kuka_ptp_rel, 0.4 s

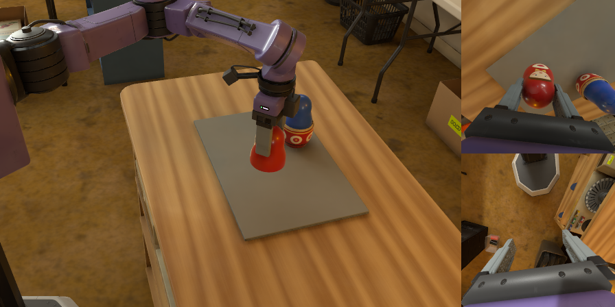R joints 151 25 62 113 -10 -93 95, 356 -47 254, 0 0 -100, 0 100 0, 94. L joints 100 97 89 102 -47 -122 65, 397 536 122, 1 0 -100, -30 95 0, 58. Torso joints 703. Base. Camera 871 -113 768, -50 57 -65, 72 69 4

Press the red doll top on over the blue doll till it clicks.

R: PTP_REL {A1 0.01, A2 0.09, A3 -0.02, A4 0.06, A5 -0.02, A6 0.00, A7 -0.02}
L: PTP_REL {A1 3.45, A2 -1.55, A3 6.01, A4 -14.36, A5 7.93, A6 -16.94, A7 -1.67}
L: GRIP(48.5)
